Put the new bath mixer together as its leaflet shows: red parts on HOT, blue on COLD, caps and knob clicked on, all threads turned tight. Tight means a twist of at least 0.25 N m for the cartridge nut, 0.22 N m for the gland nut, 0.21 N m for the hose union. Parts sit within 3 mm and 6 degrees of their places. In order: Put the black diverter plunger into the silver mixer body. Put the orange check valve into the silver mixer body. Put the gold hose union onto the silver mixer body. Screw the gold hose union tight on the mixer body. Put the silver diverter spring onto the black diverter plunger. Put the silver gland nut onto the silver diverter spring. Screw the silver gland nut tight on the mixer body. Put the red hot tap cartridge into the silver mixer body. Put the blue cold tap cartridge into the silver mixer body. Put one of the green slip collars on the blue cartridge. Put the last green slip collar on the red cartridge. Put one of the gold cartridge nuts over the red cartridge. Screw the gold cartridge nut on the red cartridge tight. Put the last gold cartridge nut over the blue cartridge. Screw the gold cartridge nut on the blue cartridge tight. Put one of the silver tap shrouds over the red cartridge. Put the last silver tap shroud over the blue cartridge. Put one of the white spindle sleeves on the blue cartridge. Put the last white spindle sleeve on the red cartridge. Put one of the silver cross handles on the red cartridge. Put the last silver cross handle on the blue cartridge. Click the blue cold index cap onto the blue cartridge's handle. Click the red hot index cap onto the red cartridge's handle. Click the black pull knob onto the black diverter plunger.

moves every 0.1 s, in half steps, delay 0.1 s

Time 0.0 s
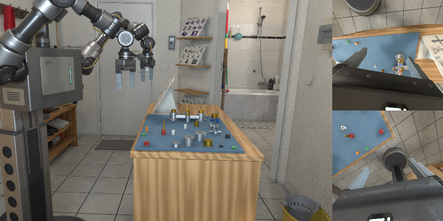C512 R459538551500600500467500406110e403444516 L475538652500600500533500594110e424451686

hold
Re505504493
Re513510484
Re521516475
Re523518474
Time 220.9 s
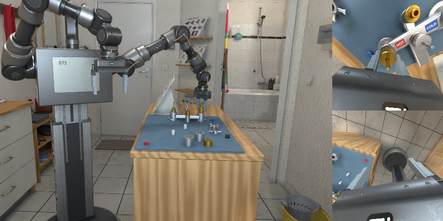C512 R449538511500600500413500451110e384448514 L563587672500600500433500574040e522470649

hold
hold
L500498500500498500510
L500498500500488500500
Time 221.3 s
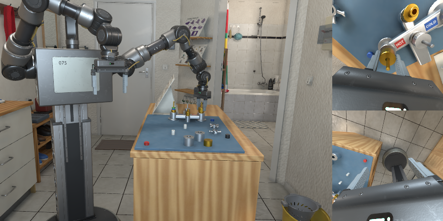C512 R449538511500600500413500451110e384448514 L563587672500600500434500575040e522470649

L500498500500450500500
L498500500500410500500
L498500500500384500500
L498500500500376500500
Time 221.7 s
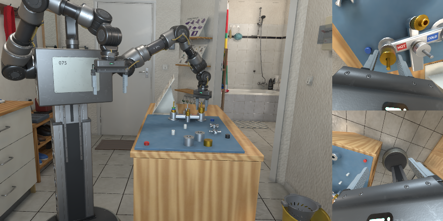C512 R449538511500600500413500451110e384448514 L563586672500600500411500545050e521469651

L500500500500376500500
L500500500500374500500
L500500500500376500500
L498500500500374500500
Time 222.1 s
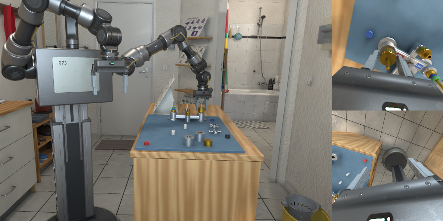C512 R449538511500600500413500451110e384448514 L563586672500600499406500466050e518470658

L498500500502376502500
L498500500502376502500
L500500500502376502500
L500500500500376500500
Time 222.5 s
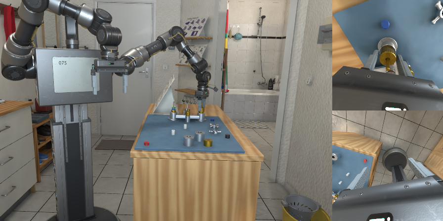C512 R449538511500600500413500451110e384448514 L563586672499600500460499408050e515472665

L500500498500376500500
L498498500502376500500
L500498500502374500500
L500498500502376500500
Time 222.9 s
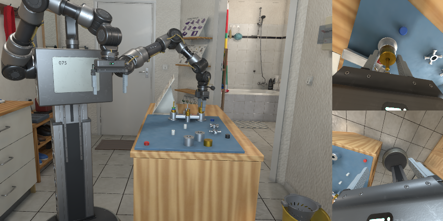C512 R449538511500600500413500451110e384448514 L563586672500600500539500408050e513475671

L500500500500376500500
L498500500500376500500
L498500500500376500500
L500500500500374502500
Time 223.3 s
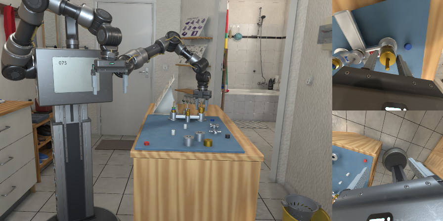C512 R449538511500600500413500451110e384448514 L563586672500600499590500456050e511479676

L500500500502376502500
L500500500502374502500
L500500498502376500500
L500500500500376500500
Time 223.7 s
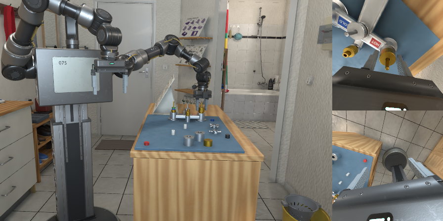C512 R449538511500600500413500451110e384448514 L563586672499600500590501544050e509484680

L498498500500376500500
L498498500500376500500
L498500500500376500500
L500500500500376500500
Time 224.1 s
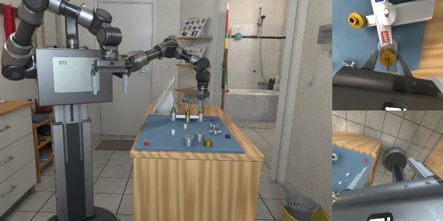C512 R449538511500600500413500451110e384448514 L563586672500600499530501595050e508489684

L500500500500374502500
L500500500500382502500
L500500498500420500500
hold
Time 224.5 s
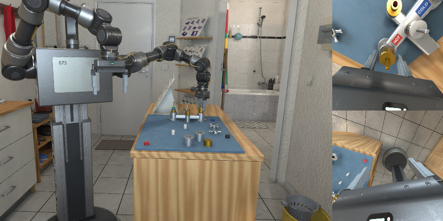C512 R449538511500600500413500451110e384448514 L563587672500600499454501589050e508493686

hold
hold
L498498500500502500460
L500500500500510500460
L500500500500546500460e503496496
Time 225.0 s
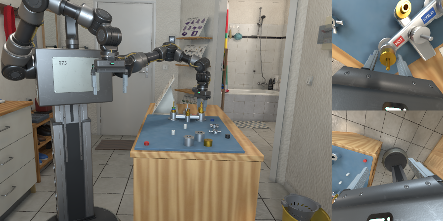C512 R449538511500600500413500451110e384448514 L563586672500600499447501585050e507494687

L500500500500584500460
L500500500500608500500
L500500500500612500500
L500500500500614500500
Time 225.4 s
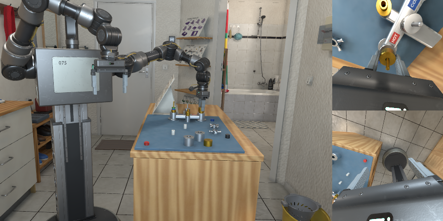C512 R449538511500600500413500451110e384448514 L563586672500600499488501599040e508492686

L500500500500616500500
L500500500500614500500
L500500500500614500500
L500500500500612500500
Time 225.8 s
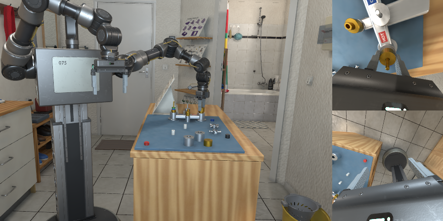C512 R449538511500600500413500451110e384448514 L563586672500600500559501581040e509488683

L500500500498614500500
L500500500498616500500
L500500498500616500500
L500500500500614500500
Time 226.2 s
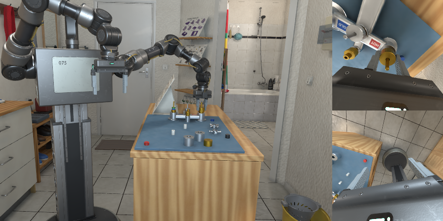C512 R449538511500600500413500451110e384448514 L563587672500600499598501520040e510483680

L500500498500614500500
L500500500498614500500
L500500500500614498500
L498500500500612498500
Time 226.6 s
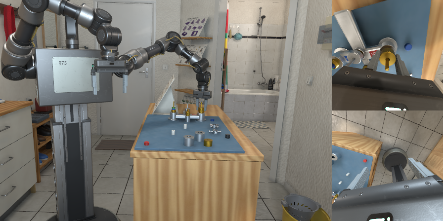C512 R449538511500600500413500451110e384448514 L563587672499600500585500448040e511479675

L498500500498610498500
L498500500498596500500
L498500500498578500500e504492489
L498500500498558500500
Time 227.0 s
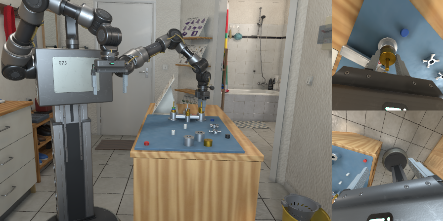C512 R449538511500600500413500451110e384448514 L563587672500600500538500408040e513475671

L498500500498542500500
L500500500500526500500
hold
hold
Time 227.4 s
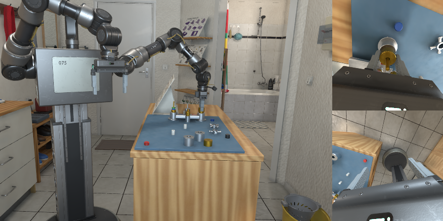C512 R449538511500600500413500451110e384448514 L562587672499600500502500400041e513474669

hold
L502500500500502500511
hold
hold
hold
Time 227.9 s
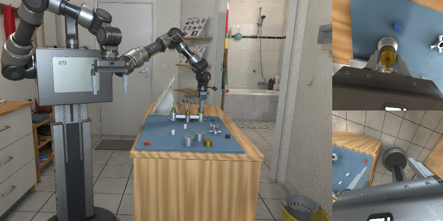C512 R449538511500600500413500451110e384448514 L563587672499600500501500400051e513474669

L500490500
L498476500
L498456498500500500510
L499438496
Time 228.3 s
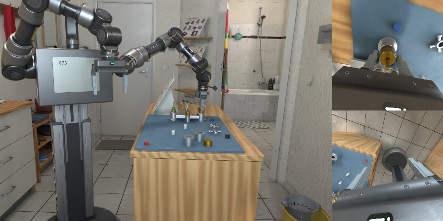C512 R449538511500600500413500451110e384448514 L563586672499600500500500400051e513473669

L498428477
L497430449500502500500
L496448416500504500500
L494474393500506500500
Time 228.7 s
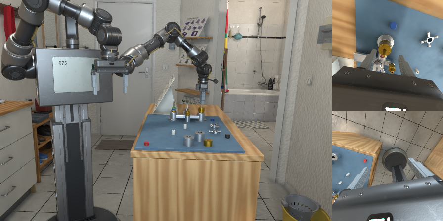C512 R449538511500600500413500451110e384448514 L563575669499600500500500400061e509465666

L494498383500506500500
L494512381500506500500
L494516383498506500500
L494516383498506500500
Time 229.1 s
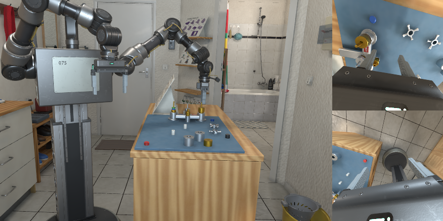C512 R449538511500600500413500451110e384448514 L561571647500600500496500400061e511462660

L494516381498506500500
L494516381500506500500
L494516381500506500500
L494516383500506500500
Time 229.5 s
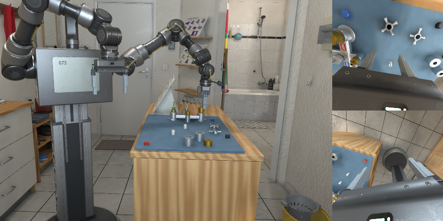C512 R449538511500600500413500451110e384448514 L560574625500600500492500400061e517464652

L494518381498506500500
L494516381498506500500
L494516381498506500500e527512411
L494516381500506500500
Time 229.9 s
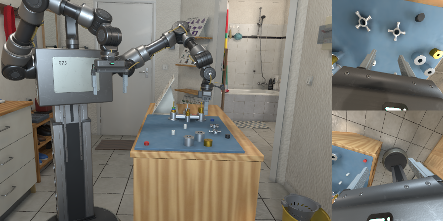C512 R449538511500600500413500451110e384448514 L559577602500600500488500401061e524468639

L492516382500506500500
L494514381498506500500
L494516381498506500500
L496516383498506500500
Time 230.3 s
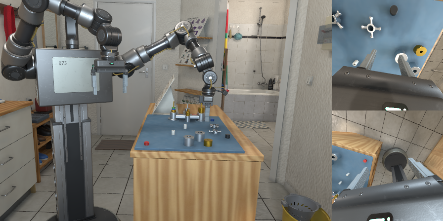C512 R449538511500600500413500451110e384448514 L558580583500600501485501401061e528470619

L493516387
L494516393498504500500e501528417
L496520414498504500500e504534434
L497526438e505534452
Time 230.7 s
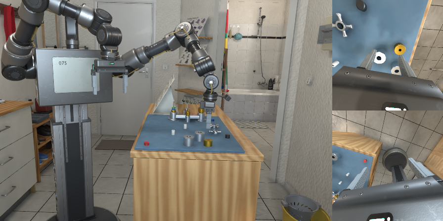C512 R449538511500600500413500451110e384448514 L556583558500600500482500402061e528474601

L498528465500502500500e504528466
L499524484e503520482
L501514494e503512493
Le502504500
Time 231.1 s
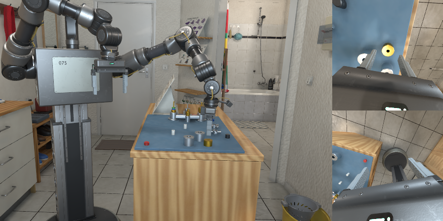C512 R449538511500600500413500451110e384448514 L556588550499600500480500402061e529480593

hold
hold
hold
hold
L498510502
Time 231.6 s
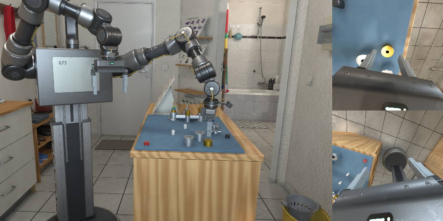C512 R449538511500600500413500451110e384448514 L556589549500600500480500402061e529480593

L496522501
L494540501
L496548501
L498546500
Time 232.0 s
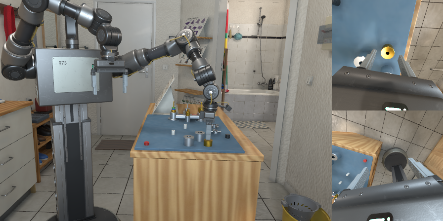C512 R449538511500600500413500451110e384448514 L555594549500600500480500402061e530482592

L500536500
L500522500
L500512500
hold
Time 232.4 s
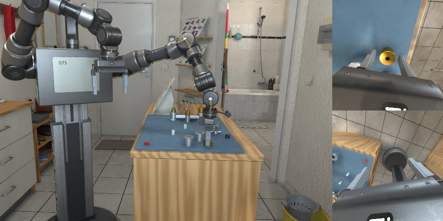C512 R449538511500600500413500451110e384448514 L555601549500600500480500402061e531487590

hold
hold
L498500500500500500460
L498500500500500500460
L498500500500500500460
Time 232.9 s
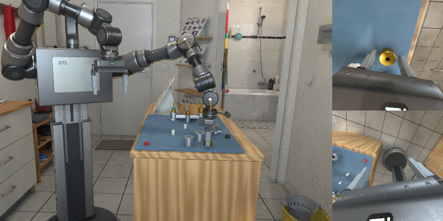C512 R449538511500600500413500451110e384448514 L555601549500600500480500402053e531488590

L500500500500500500460
L500500500500500500490
L500500500500500500490
L500500500500500500490
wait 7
L502500502
hold
hold
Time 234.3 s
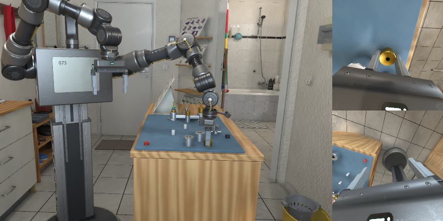C512 R449538511500600500413500451110e384448514 L555601550500600500480500402040e531488590

L500500500
hold
L500494500
L500480500
L500460500
L498438500
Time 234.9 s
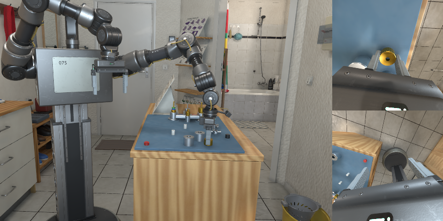C512 R449538511500600500413500451110e384448514 L556599550499600500480500402040e531487591

L498432500
L498438500
L500460500
L500480500
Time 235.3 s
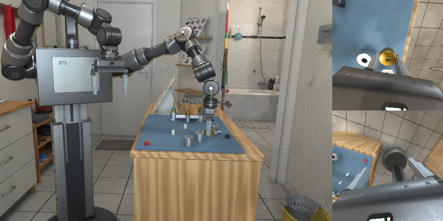C512 R449538511500600500413500451110e384448514 L555589550500600500480500402040e529480594

hold
hold
hold
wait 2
B495500498
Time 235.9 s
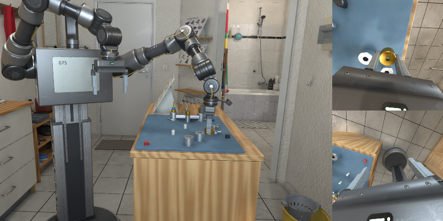C512 R449538511500600500413500451110e384448514 L555586550500600500480500402040e528478594

B483500493
B468500486
B457501481
B457501481
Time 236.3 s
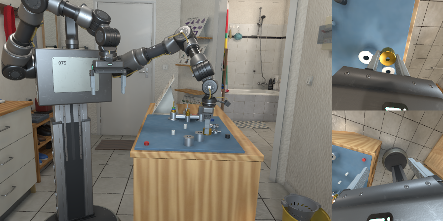C512 R446539514499600501412500452110e380448519 L552588551499600501478500402040e525478597

B466501486
B484500494
hold
hold
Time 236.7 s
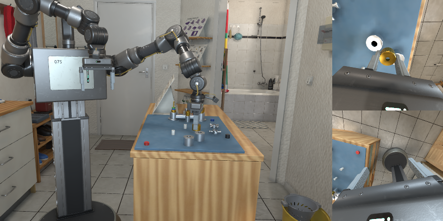C512 R433537526500600499410500456110e370448532 L542585559500600499474499403040e518478603

hold
hold
hold
hold
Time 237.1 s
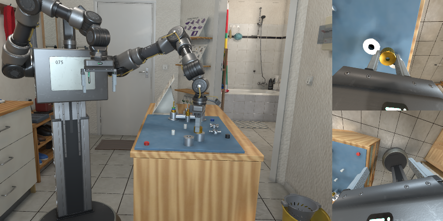C512 R435539523499600500410500456110e370448531 L544587556499600500474500403040e518478603

hold
hold
hold
hold
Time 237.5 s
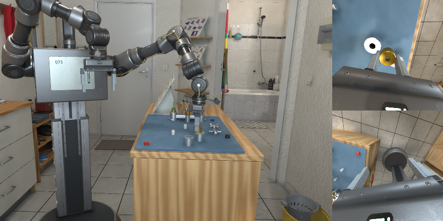C512 R435538524500600500410500456110e370448531 L543587557500600500474500403040e518478603

hold
L497488508500498500500
L496480518500494500500
L491474541500488500500
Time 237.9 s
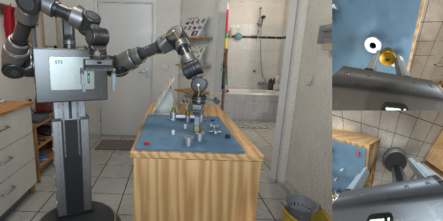C512 R434538525500600500410500456110e370448531 L543586558500600500475500403040e518478603

L484474564500480500500
L478476590500472500500
L474476606500468500500
L473478615502466500500
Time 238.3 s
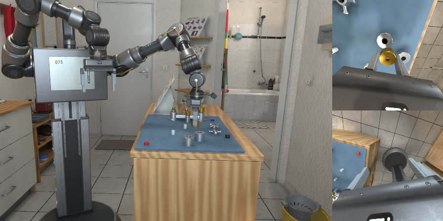C512 R434538524500600500410500456110e370448531 L541581568500600499486499401040e520473615

L473476615502464502500
L473478615502464502500
L473478615502464500500
L473478615502464500500
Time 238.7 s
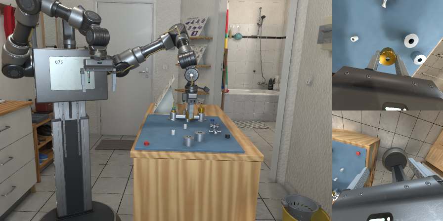C512 R435538524500600500410500456110e370448531 L536577589499600499509499400040e520472639

L473476615502464500500e468500619
L471476615502464500500e457490611
L471476615502464500500e444476602
L471476617502464500500
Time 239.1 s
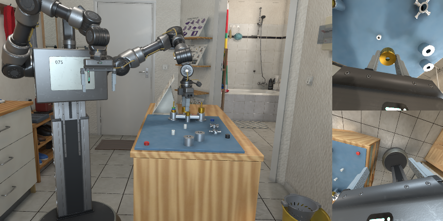C512 R435538525500600500410500456110e370448531 L531573611500600499532499405040e515472662

L473476617502464500500
L475476618502464500500
L475476616502464500500
L473476617502464500500
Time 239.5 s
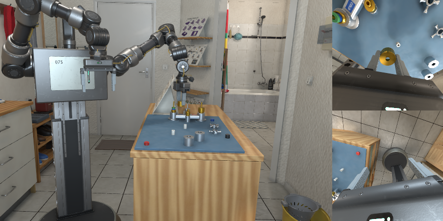C512 R434538524500600500410500456110e370448531 L526569632500600500553500415040e502466680

L473476615502464500500
L471476613500464500500
L473476611500464500500
L475484602500468502500
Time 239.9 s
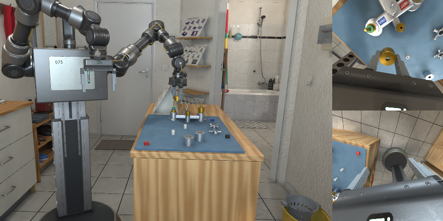C512 R434538524500600500410500456110e370448531 L521565654500600500571500430040e485461692

L481494586502474502500
L486508559502482500500
L494520533502490500500
L496520514
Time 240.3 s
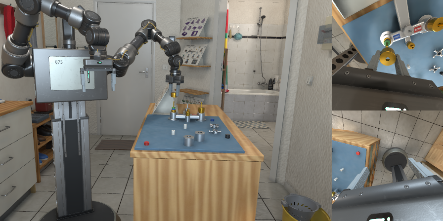C512 R434538525500600500410500456110e370448531 L517564671499600500583500444040e473460699

L499514504500498500500
L500506500
hold
hold
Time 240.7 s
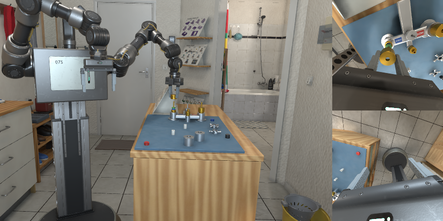C512 R435538524500600500410500456110e370448531 L517567673499600500584500446040e473462701

hold
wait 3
L502502498
L504504497
L504508497
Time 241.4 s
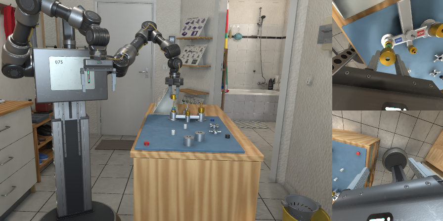C512 R434538524500600500410500456110e370448531 L517567673499600500584500446040e474462701

L502510498
L500512500
L498512500
L498512500
